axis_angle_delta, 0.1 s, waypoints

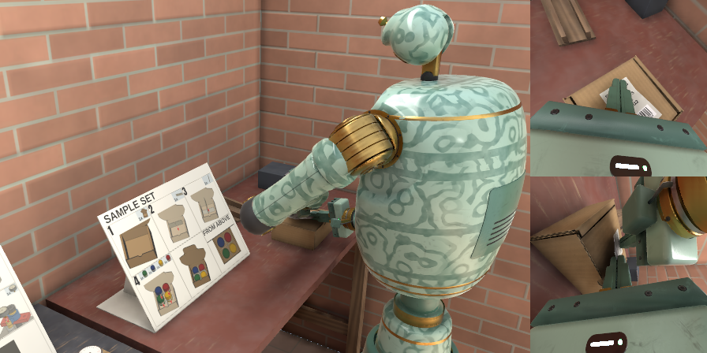R 417 -67 81, 96 12 -24, 23 7 97, 0. L 489 -48 81, 67 -38 -64, -48 -88 1, 0. Base. Camera -507 1050 784, 67 -65 -37, -69 -72 1

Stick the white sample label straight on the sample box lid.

right position: 0.0 0.0 0.1; rotation: 0.01 0.02 -1.00 1.0; gripper: 0.0
left position: 0.1 0.0 -0.1; rotation: 0.54 0.61 0.58 0.8; gripper: 0.5
base: 0.0 0.0 0.0
